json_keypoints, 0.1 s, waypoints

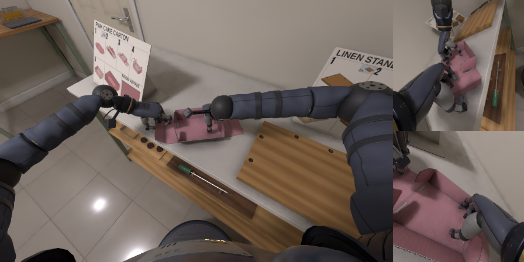R 537 -79 16, 0 1 -100, 100 7 0, 39, tips 14 13 124, 15 89 126, 6 43 73, -10 41 65, -22 39 59. L 521 112 33, 2 -23 -97, -8 97 -23, 26, tips 17 -18 106, 16 -73 108, 6 -44 74, -10 -40 66, -22 -39 60. Base. Head -4 53. Camera 120 -3 518, 61 -5 -79, -7 -100 0
{"right": {"points": [536.8, -79.5, 136.0, 507.7, -80.8, 16.0, 566.3, -76.7, 16.1], "thumb": [13.8, 12.6, 124.1], "index": [14.7, 89.3, 125.7], "middle": [6.2, 43.3, 72.9], "ring": [-9.8, 40.8, 64.5], "little": [-21.5, 39.2, 58.8]}, "left": {"points": [518.6, 139.5, 149.8, 519.3, 134.1, 27.8, 522.7, 89.7, 38.3], "thumb": [16.6, -17.8, 106.5], "index": [16.4, -73.4, 107.7], "middle": [6.1, -43.7, 74.5], "ring": [-10.0, -40.5, 66.2], "little": [-21.6, -38.9, 60.0]}, "base": [0.0, 0.0, 0.000], "head": [-0.072, 0.919]}

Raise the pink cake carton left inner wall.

{"right": {"points": [533.5, -81.9, 119.5, 498.8, -83.8, -0.4, 567.7, -79.0, -0.6], "thumb": [14.7, 2.9, 124.6], "index": [15.3, 90.7, 125.3], "middle": [6.2, 43.4, 73.0], "ring": [-9.9, 41.1, 63.0], "little": [-21.3, 39.2, 59.0]}, "left": {"points": [520.5, 133.7, 149.3, 521.1, 123.9, 28.0, 524.0, 84.6, 38.0], "thumb": [17.0, -23.1, 104.6], "index": [17.0, -73.6, 107.5], "middle": [6.1, -43.7, 74.6], "ring": [-10.0, -40.5, 66.3], "little": [-21.3, -38.9, 60.1]}, "base": [0.0, 0.0, -0.001]}
